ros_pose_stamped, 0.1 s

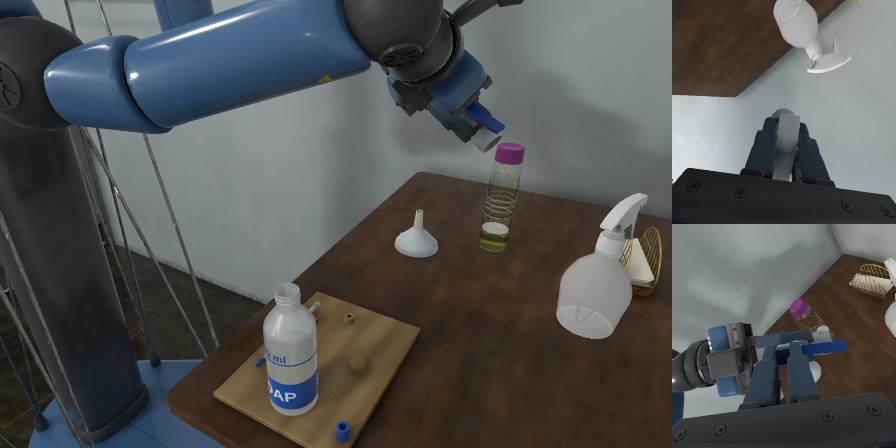R 585 179 339, 4 91 -41, 82 -26 -51, 15. L 595 222 289, 82 -25 -52, 55 62 57, 21. Base. Camera 721 -364 444, -44 77 -47, 87 49 0
right_pose: {position: {x: 0.5846, y: 0.1794, z: 0.3387}, orientation: {x: -0.749, y: -0.379, z: -0.265, w: 0.474}}
right_gripper: {position: 0.0146}
left_pose: {position: {x: 0.5953, y: 0.2223, z: 0.2891}, orientation: {x: 0.425, y: 0.761, z: 0.105, w: 0.479}}
left_gripper: {position: 0.0210}
base: {forward: 0.0000, left: 0.0000, turn_left: 0.000}

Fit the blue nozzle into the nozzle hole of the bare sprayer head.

right_pose: {position: {x: 0.5817, y: 0.1892, z: 0.3295}, orientation: {x: -0.751, y: -0.380, z: -0.261, w: 0.473}}
right_gripper: {position: 0.0000}
left_pose: {position: {x: 0.5956, y: 0.2177, z: 0.2944}, orientation: {x: 0.427, y: 0.757, z: 0.105, w: 0.483}}
left_gripper: {position: 0.0000}
base: {forward: -0.0001, left: -0.0002, turn_left: 0.000}
